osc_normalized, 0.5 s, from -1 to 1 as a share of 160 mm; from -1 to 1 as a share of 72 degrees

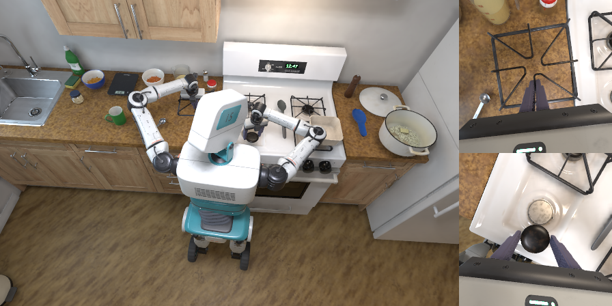R 442 -125 976, 12 5 -99, 40 -91 0, 79. L 572 235 1025, 25 4 -97, 14 -99 0, 4. Base. Camera -523 -103 2216, 55 6 -83, 14 -99 2

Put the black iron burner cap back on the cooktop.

[0.398, 0.139, -0.207, 0.000, 0.000, 0.205, -0.08, 0.000, 0.000, 0.000, 0.000, 0.000, 0.000, 1.00, 0.000, 0.000, 0.000]
